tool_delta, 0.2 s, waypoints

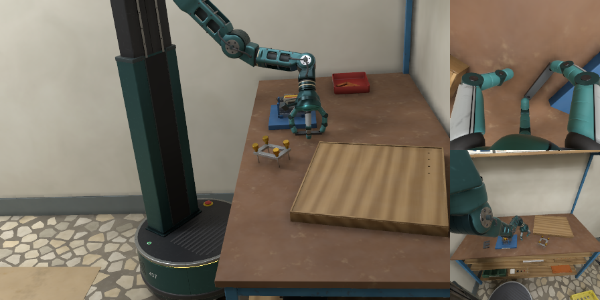R 225 751 1709, 0 100 0, 13 0 99, 80, tips 0 -32 149, 50 29 152, -48 28 152. Base. Camera 774, -4 42 91, 99 10 0

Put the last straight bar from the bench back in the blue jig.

R499500487500500500485t500500500i481489498m518489497
